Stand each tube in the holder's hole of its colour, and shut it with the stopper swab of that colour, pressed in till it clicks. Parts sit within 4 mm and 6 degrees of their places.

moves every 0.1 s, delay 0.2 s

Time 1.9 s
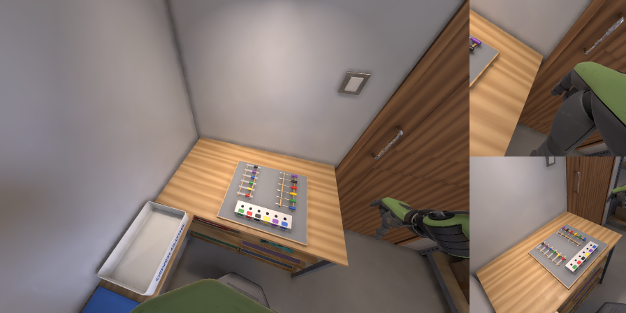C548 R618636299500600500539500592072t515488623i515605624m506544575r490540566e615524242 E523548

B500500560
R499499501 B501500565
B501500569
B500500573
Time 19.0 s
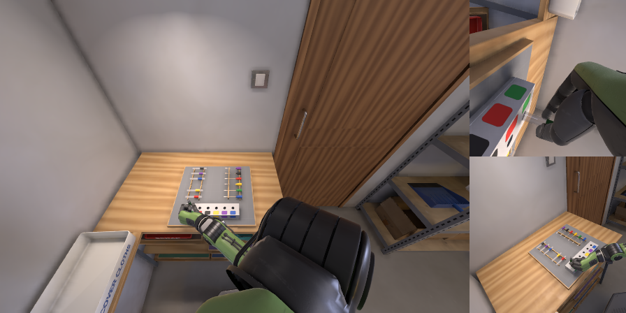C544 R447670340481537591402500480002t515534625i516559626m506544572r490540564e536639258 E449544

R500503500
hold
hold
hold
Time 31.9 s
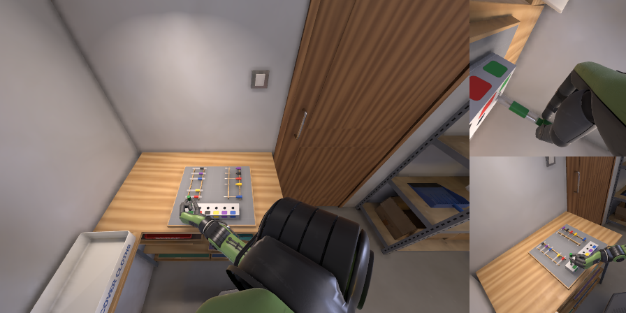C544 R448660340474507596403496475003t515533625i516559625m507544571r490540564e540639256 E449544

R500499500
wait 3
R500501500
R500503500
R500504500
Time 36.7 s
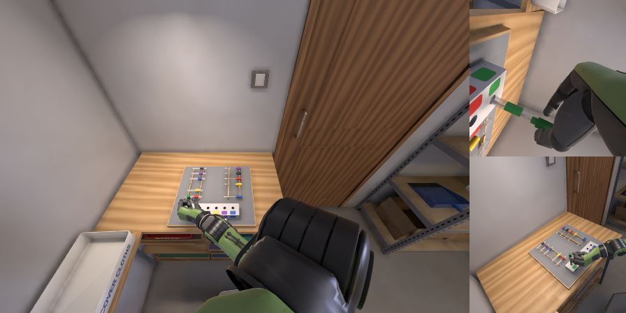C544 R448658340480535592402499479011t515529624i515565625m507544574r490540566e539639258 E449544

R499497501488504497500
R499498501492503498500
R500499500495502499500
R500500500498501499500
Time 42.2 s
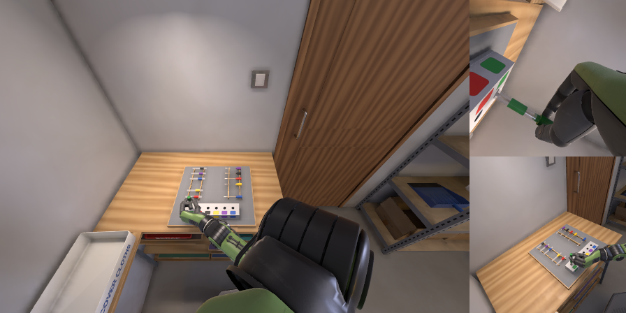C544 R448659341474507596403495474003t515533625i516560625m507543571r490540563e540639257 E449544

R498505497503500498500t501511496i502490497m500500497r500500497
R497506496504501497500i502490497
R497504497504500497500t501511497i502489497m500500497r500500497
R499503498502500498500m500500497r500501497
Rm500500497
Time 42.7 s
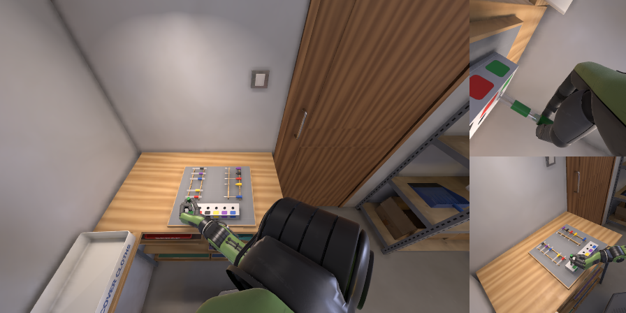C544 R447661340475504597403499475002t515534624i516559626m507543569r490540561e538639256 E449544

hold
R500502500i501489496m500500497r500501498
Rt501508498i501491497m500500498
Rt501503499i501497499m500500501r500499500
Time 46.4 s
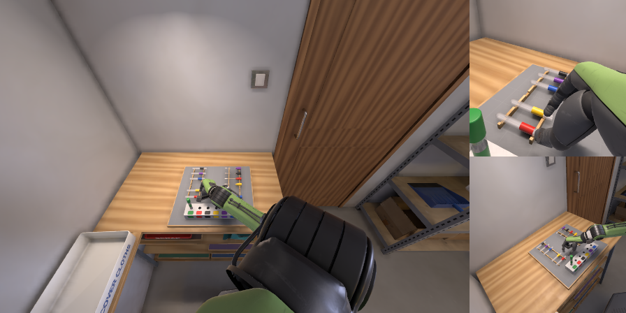C544 R457673359449586506493488599010t515529624i515565625m507544574r490540566e543635288 E449544

R501502502497504502500
hold
hold
hold
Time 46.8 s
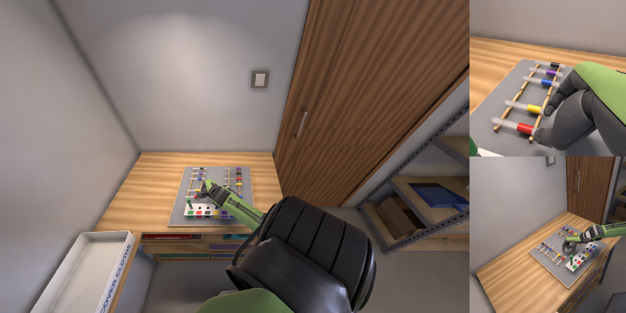C544 R457675360447584505500494600010t515529624i515565625m507544574r490540566e543635288 E449544

R495500499
R489502499499500500500
R482505500498500500500
R478508500497500499500
R479511501496500500500
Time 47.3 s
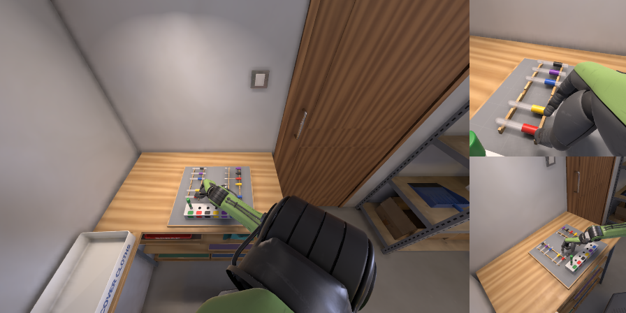C544 R454675360447584504500495600010t515529624i515565625m507544574r490540566e540635288 E449544

R484513500497501500500
R491513500498500500500
R497510500499500500500
hold
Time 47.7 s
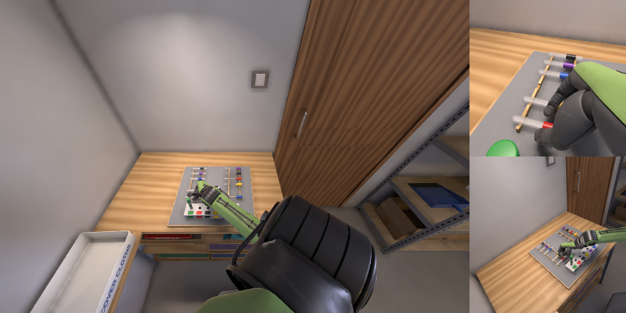C544 R446681360447585500500500600010t515529624i515565625m507544574r490540566e529637288 E449544

R500501500
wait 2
Rt500505500i500496500
hold
Rt500505500i500496500
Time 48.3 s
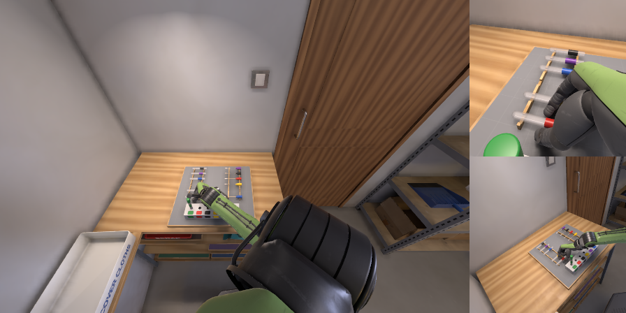C544 R446682360447585500500501600010t515529624i515565625m507544574r490540566e529637288 E449544

Rt500505500i501496500
Rt500505500i501496500
Rt500500499i501496500
Rt500503499i500499499r500500499
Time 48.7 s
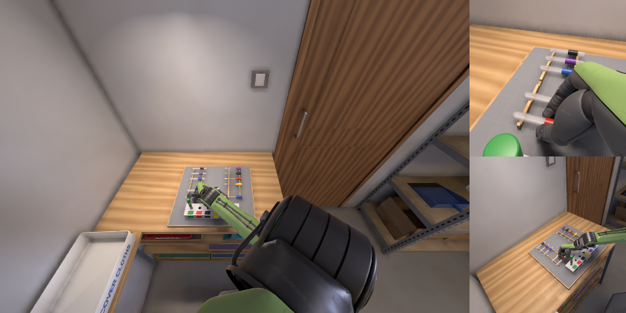C544 R446682360447585500500501600002t515535625i516560626m507544574r490540566e529637288 E449544

Rm500500499
R500497500m500500498r500500498
R500492500
R501486499502498498500t500502499i500498500
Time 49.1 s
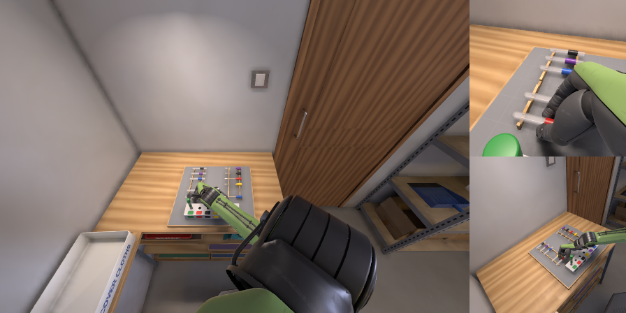C544 R446682360447585500500501600002t515535625i516560625m507544573r490540565e529637288 E449544

R502482498505494496500r500500499
R504481497510489492500m500500499
R508482495514484489500t500501500
R511483492518479485500
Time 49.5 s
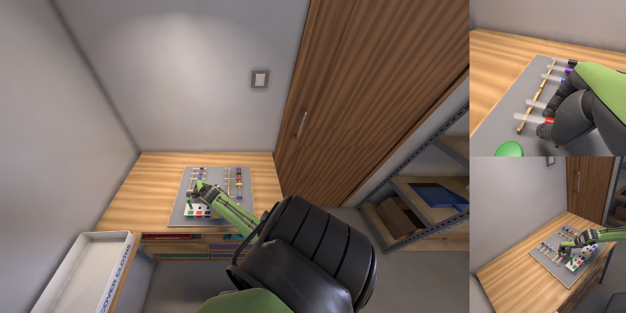C544 R447675360452588502492493599002t515535624i516561626m507544572r490540563e531637288 E449544

R512483489521475482500
R512483488523473480500
R512484487525473479500
R511487485525473479500
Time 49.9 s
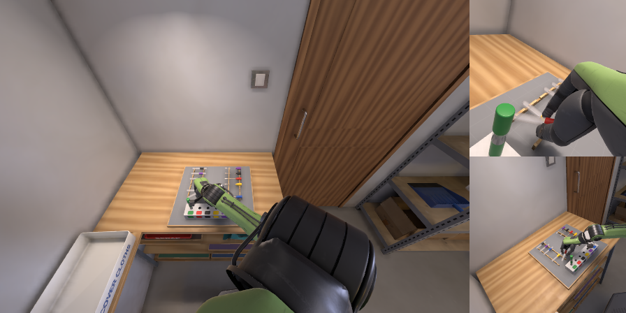C544 R452669357469594514461475588002t515535625i516560625m507544571r490540563e537636287 E449544

R510488484525473479500
R509489482526473478500
R509491480526473478500
R509493478527474479500
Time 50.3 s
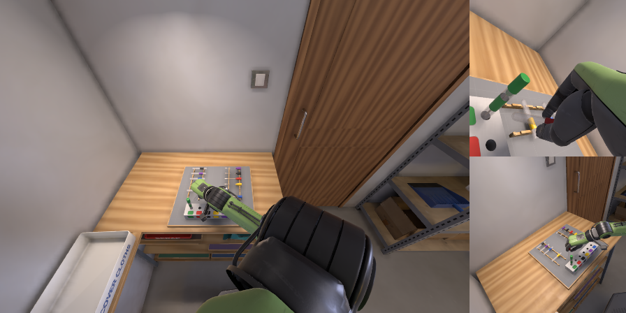C544 R458663352488591540423466554002t515535625i516560625m507544571r490540563e545635284 E449544

R508495476526475480500
R504497476525477481500
R498499480523480483500
R492503486519485487500
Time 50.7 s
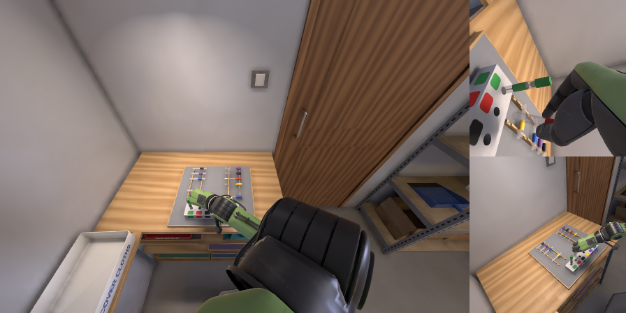C544 R461659344493573568402481510002t515535625i516560625m507544571r490540563e551635275 E449544

R488507493515489491500
R489510498510493494500
R495512500
R499510500
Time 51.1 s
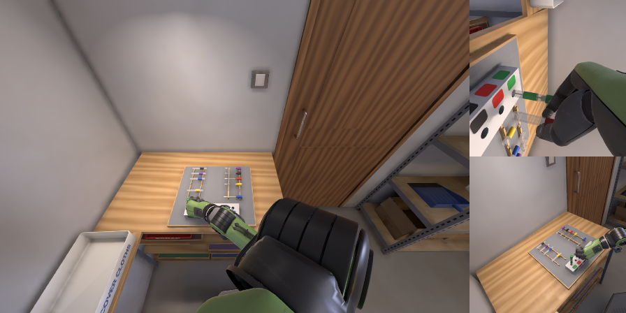C544 R457661340489554584401500487002t515535625i516560625m507544571r490540563e547637264 E449544

hold
hold
hold
R500502499500500501500
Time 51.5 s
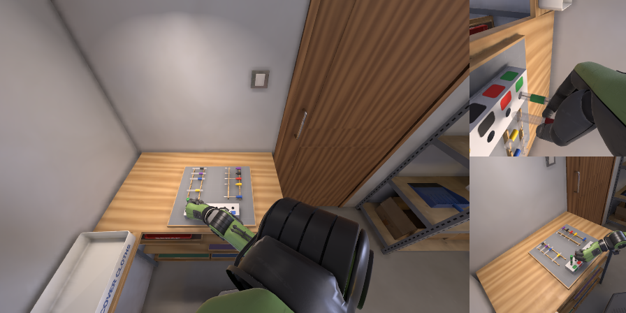C544 R457663340489553584401500486002t515535625i516560625m507544571r490540563e546637263 E449544

R500504499
R500505500
R500506500
R500507500
R500509500
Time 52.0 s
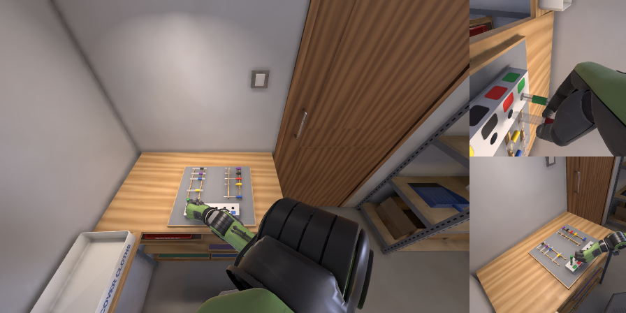C544 R457665340488553584401499486002t515535625i516560625m507544571r490540563e546637263 E449544

R500511500
R500512500
R500511500
R500509500
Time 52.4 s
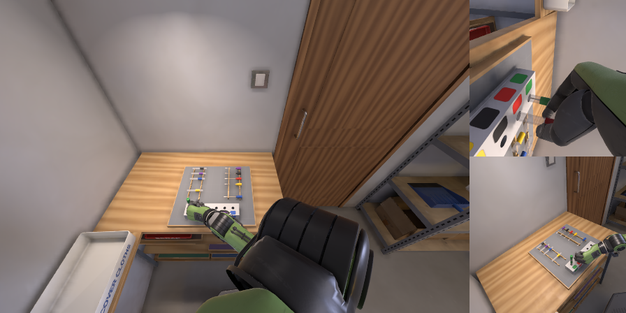C544 R457669340488553584401499486002t515535625i516560625m507544571r490540563e546637262 E449544

R500505500
R500503500
hold
hold
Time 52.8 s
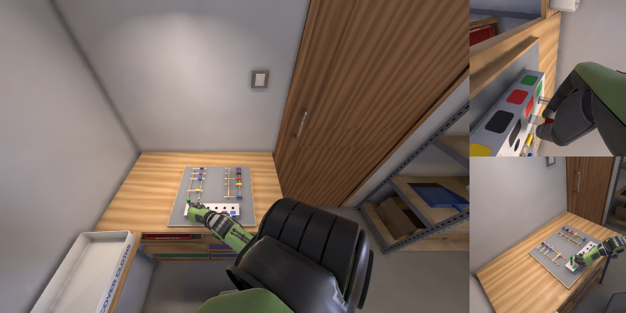C544 R457672340488553584401499486002t515535625i516560625m507544571r490540563e545638262 E449544

hold
Ri500499500
Rt501500500i500499500
Rt500498500i500501500
Rt500497500i500503500
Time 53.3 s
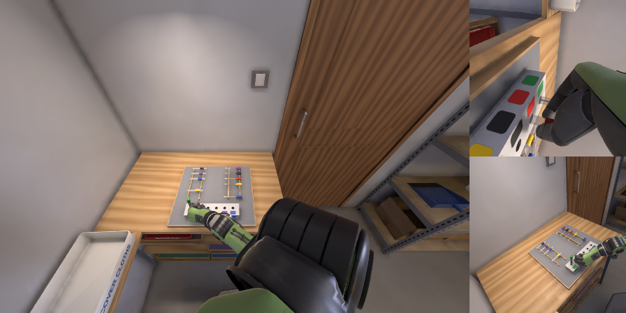C544 R457672340488553584401499486002t515535625i516560626m507544571r490540563e545638262 E449544

Rt500496500i500505500
Rt500495500i500504500m500500501r500500501
Rm500500502r500500502
Rt500498500
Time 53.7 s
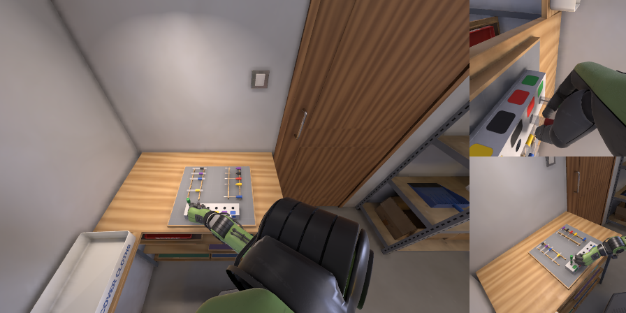C544 R457672340488553584401499486008t515531625i516564626m507544571r490540563e545638262 E449544

R500498497i499500500m500500502
R501494494500500501500r500500501
R503490488498501502500
R507488482495502503500
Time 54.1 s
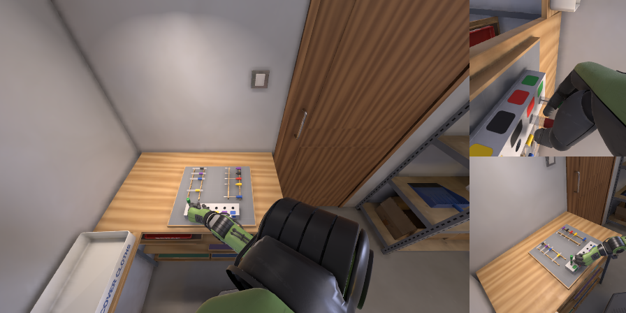C544 R457672339488553584401499486011t515529625i515565626m507544574r490540565e546637261 E449544

R514489484491504504500
R523491494485508506500
R532495512481512506500
R537499531480516504500
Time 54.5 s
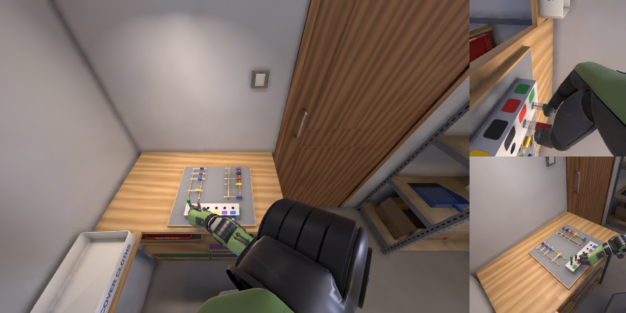C544 R462667333488560579401493491011t515528625i515565626m507544574r490540566e553635260 E449544

R538501545480521504500
R537502551481526505500
R534502552483530507500
R532502551485533509500
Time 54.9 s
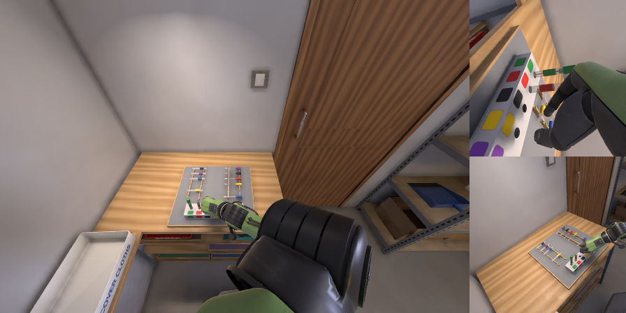C544 R477668345501580560403487519011t515528625i515565626m507544574r490540566e567625284 E449544

R531503549487535510500
R531503548489535511500
R530504546492535513500
R529504544493535515500
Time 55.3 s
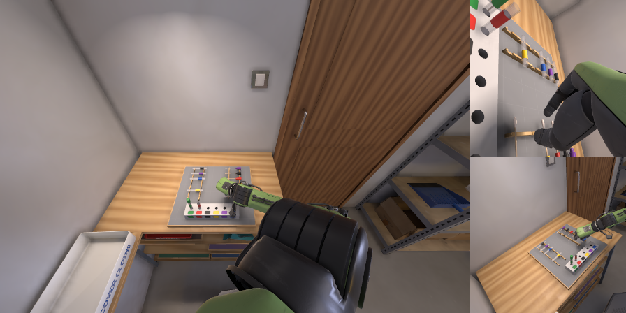C544 R490669363512591541421484559011t515528625i515565626m507544574r490540566e570618297 E449544

R527504538495533515500
R524504532497530513500
R520504526498525512500
R516503520499520510500
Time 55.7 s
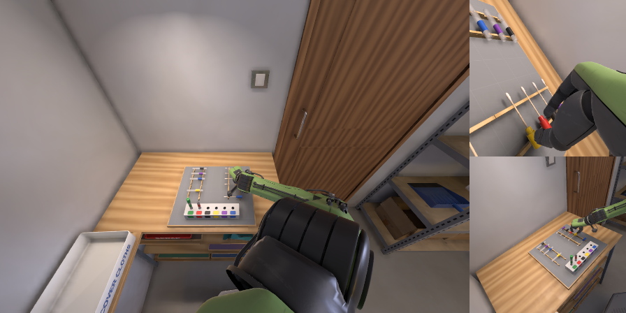C544 R504672381508597524467480592011t515528625i515565626m507544574r490540566e568613306 E449544

R513502515499515508500
R509502510500511505500
R506501506500506503500
hold
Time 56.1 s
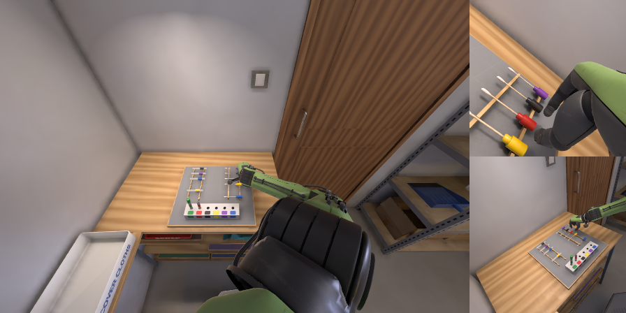C544 R510674388501598520496480598011t515528625i515565626m507544574r490540566e566613308 E449544

hold
hold
R495500500
R490501500499500500500
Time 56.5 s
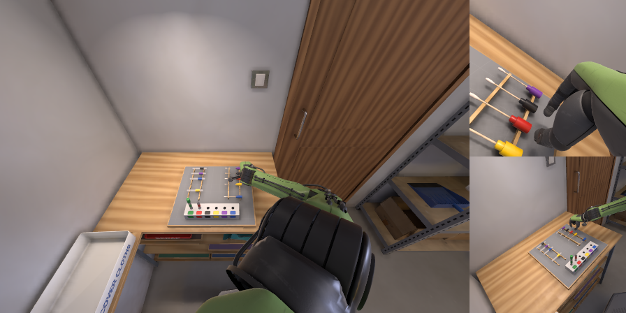C544 R511674389500598520500480598011t515528625i515565626m507544574r490540566e566613308 E449544

R485504500498501500500
R484507500497501500500
R487511501497500500500
R492513501498500500500
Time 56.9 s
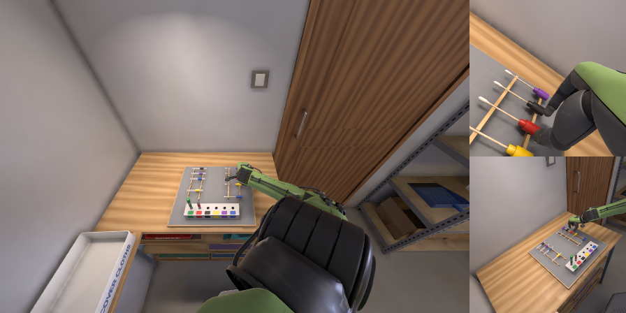C544 R506675389500598518501482598011t515528625i515565626m507544574r490540566e563616308 E449544

R497512500498500500500
R500508500
R501504500
hold
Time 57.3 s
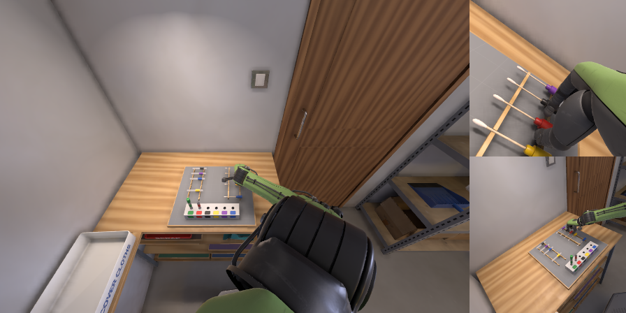C544 R504681389500599515501485599011t515528625i515565626m507544574r490540566e556621307 E449544

hold
R500500500t500506500i501494500
hold
Rt500506500i501494500
Rt499505500i500494500
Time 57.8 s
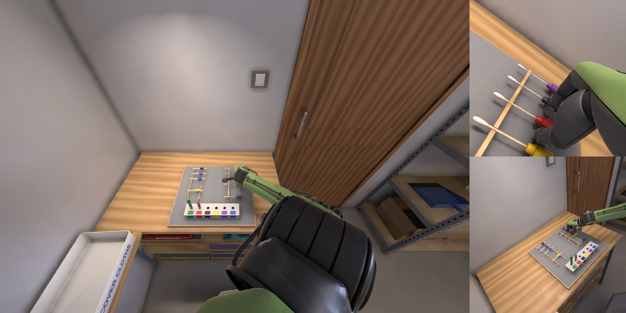C544 R504681390500599515501485599005t516532625i516561626m507544574r490540566e556621307 E449544

Rt499502499i500497499m499500499r500500499
Rt500502499
R500498500m500500498r500500498
R500493499501500500500
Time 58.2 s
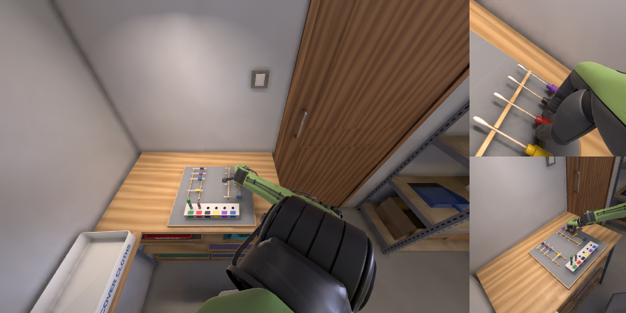C544 R504681390500599515501485599004t515533625i516560626m506544574r490540565e556621307 E449544

R498487498502497499500
R495483495503493498500
R490482491504486495500
R485483487505480492500
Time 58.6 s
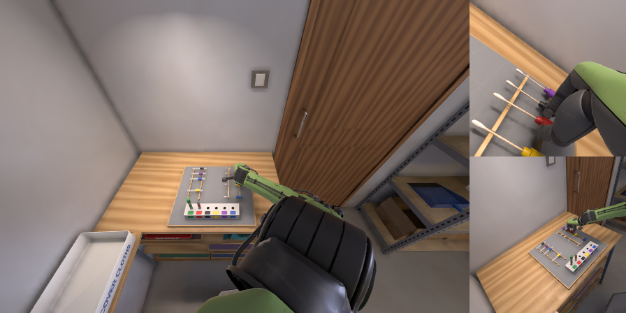C544 R503676389501598518496482598004t515533625i516560626m506544572r490540564e559619307 E449544

R481484484506474490500
R478484481508470488500
R476483478510467487500
R475483475512466486500
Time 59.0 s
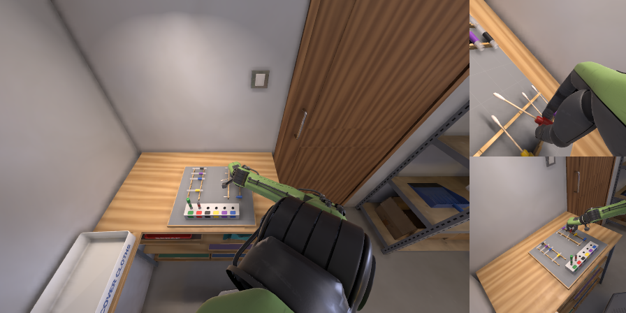C544 R496669383507596528460477589004t515533625i516560626m506544572r490540564e564617306 E449544

R475484474514467486500
R475485473515467487500
R475485472517468488500
R477485471519469488500
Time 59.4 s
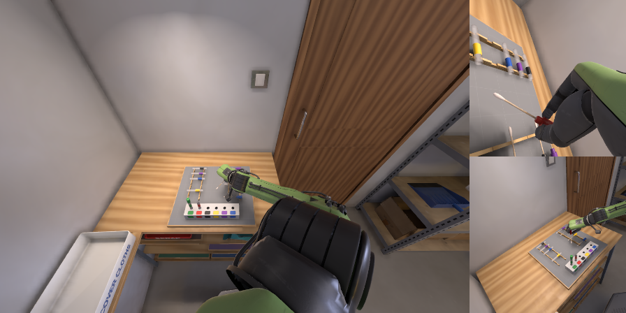C544 R485661374506586550419475554004t515533625i516560626m506544572r490540564e567616303 E449544

R477484471521470489500
R478483471523472491500
R478483470525473492500
R478482470526475493500
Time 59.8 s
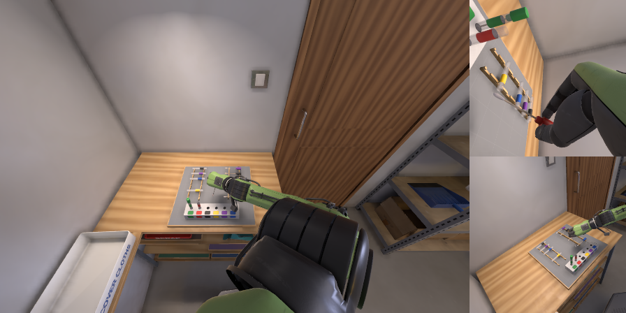C544 R475654363492568573402481507004t515533625i516560626m506544572r490540564e569618297 E449544

R479482469528478496500
R479481469530481498500
R481483470529486501500
R484484472527491503500
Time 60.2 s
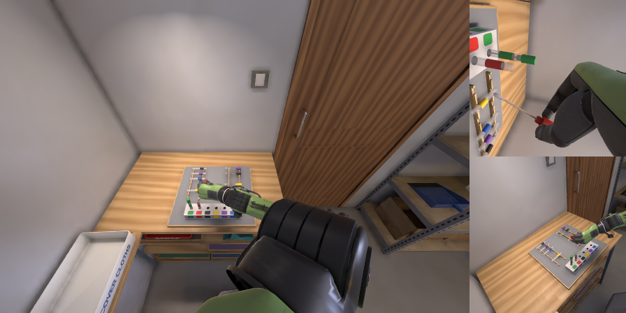C544 R464645350469536588405493470004t515533625i516560626m506544572r490540564e568623286 E449544

R487489476522496504500
R490496482517500504500
R494503489511502503500
R497508496505502501500
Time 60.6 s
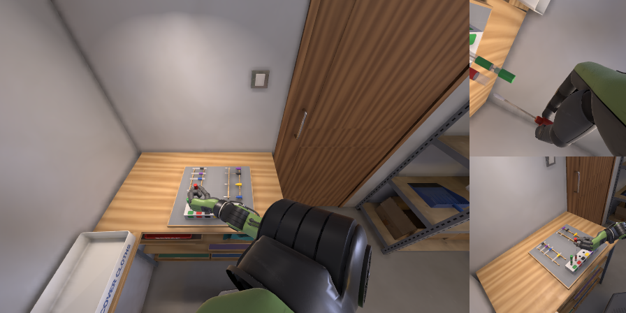C544 R458639341462504592407499462004t515533625i516560626m506544572r490540564e562631269 E449544

R500508500
R500504501
hold
hold
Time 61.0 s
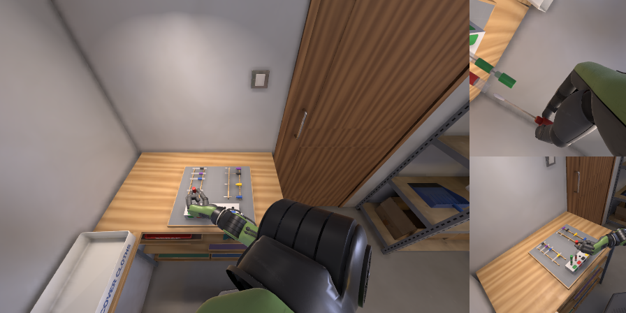C544 R458642339464500593407500464004t515533625i516560626m506544572r490540564e559632265 E449544

hold
R500502500499500501500
R499504500
R499506500500501501500
R499508499500501500500
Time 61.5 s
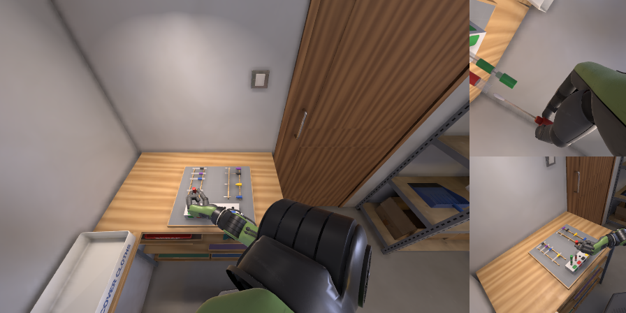C544 R458642340464500593407499464004t515533625i516560626m506544572r490540564e559632264 E449544

R500513499500501500500
R500517500500502500500
R499522500500502500500
R499524500500502500500
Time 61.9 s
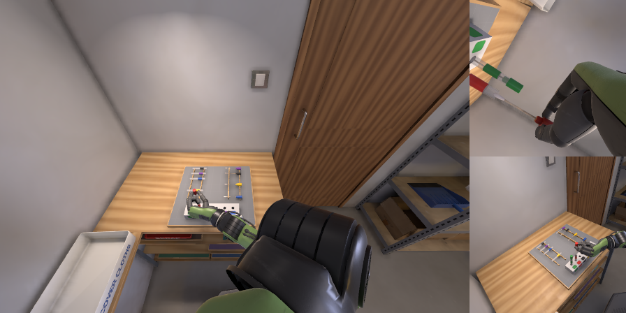C544 R458646339466500594406499466004t515533625i516560626m506544572r490540564e556634262 E449544

R500522500500502500500
R500518500
R500513500
R500509500
